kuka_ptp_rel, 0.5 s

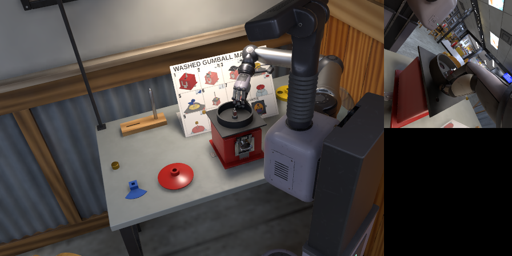R joints 86 76 97 97 -35 -89 -84, 391 -214 930, -11 30 -95, -26 91 32, 0, tips 12 32 104, 17 43 105, 4 43 105, -11 46 103. Torso joints 684. Base. Camera -290 686 1715, 58 -53 -61, -73 -67 -11

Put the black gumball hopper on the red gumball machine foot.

PTP_REL {A1 -0.99, A2 0.12, A3 -1.04, A4 0.10, A5 -0.41, A6 1.11, A7 -1.63}
GRIP(0.3)
